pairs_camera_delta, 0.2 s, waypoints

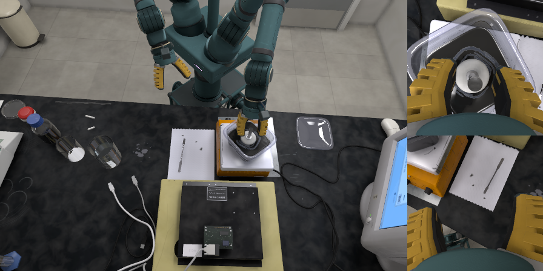R -100 -181 884, 30 85 44, -87 43 -24, 70. L 156 -14 869, -1 84 54, -100 -1 -1, 41. Camera 970, 1 -48 -88

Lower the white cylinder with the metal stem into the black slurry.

R: position x=+0 y=-1 z=+0 grip=-1 | L: position x=+0 y=-5 z=-4 rotation rx=+0.0 ry=+0.3 rz=+0.8 grip=-1
